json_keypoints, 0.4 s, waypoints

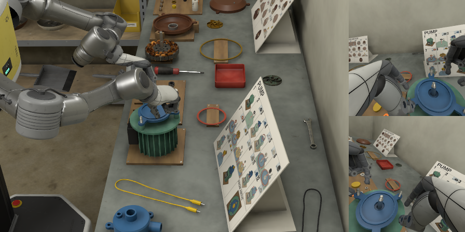R 627 -106 184, -9 25 -96, 86 51 5, 12, tips 15 30 134, 16 71 135, 7 47 77, -11 44 69. L 559 18 184, 23 -34 -91, -88 -48 -5, 18, tips 15 -27 134, 16 -74 135, 7 -47 79, -11 -43 70. Base. Camera 782 -1569 1246, -7 80 -59, 100 5 -4
{"right": {"points": [637.9, -136.0, 299.7, 612.9, -114.0, 183.3, 640.6, -97.4, 185.0], "thumb": [15.2, 30.4, 134.1], "index": [16.1, 71.1, 135.3], "middle": [7.4, 46.8, 76.6], "ring": [-11.1, 44.2, 68.5]}, "left": {"points": [531.3, 58.7, 292.8, 543.0, 8.9, 182.6, 575.9, 26.8, 184.4], "thumb": [14.7, -27.0, 133.8], "index": [16.4, -74.2, 135.2], "middle": [7.2, -47.2, 78.6], "ring": [-10.7, -43.3, 70.4]}, "base": [0.0, 0.0, 0.000]}

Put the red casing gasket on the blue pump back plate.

{"right": {"points": [632.7, -142.9, 314.7, 608.4, -125.0, 197.3, 637.0, -107.4, 198.9], "thumb": [14.7, 29.4, 134.3], "index": [15.8, 71.4, 135.3], "middle": [6.9, 46.8, 80.0], "ring": [-11.1, 43.5, 70.5]}, "left": {"points": [549.0, 60.2, 308.8, 551.4, 17.7, 195.0, 585.9, 32.2, 196.5], "thumb": [14.4, -27.1, 133.8], "index": [16.3, -73.8, 135.1], "middle": [6.2, -47.2, 79.8], "ring": [-10.8, -43.4, 71.1]}, "base": [0.0, 0.1, 0.000]}
